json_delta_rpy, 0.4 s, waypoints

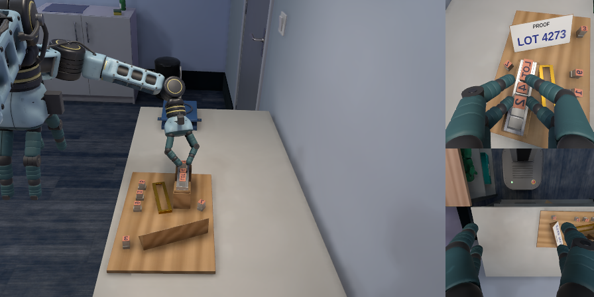R 283 -32 402, 0 0 -100, 0 100 0, 112, tips 19 -66 131, 19 66 131, -19 66 131, -19 -66 131. L 514 393 130, 17 -59 -79, -98 -19 -7, 13, tips 19 15 131, 19 -14 131, -19 -15 131, -19 16 131. Camera 508 -535 746, 11 85 -52, 99 -8 8

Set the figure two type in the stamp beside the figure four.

{"right": {"position": {"x": -0.1, "y": -0.1, "z": 0.0}}, "left": {"position": {"x": -1.3, "y": 0.9, "z": -3.4}, "rotation": {"roll": 0.5, "pitch": 0.2, "yaw": 0.0}, "thumb": {"thumb_x": 0.0, "thumb_y": 0.1, "thumb_z": 0.1}, "index": {"index_x": 0.0, "index_y": -0.5, "index_z": 0.1}, "middle": {"middle_x": 0.0, "middle_y": 5.5, "middle_z": -1.0}, "ring": {"ring_x": 0.0, "ring_y": -5.5, "ring_z": -1.9}}}
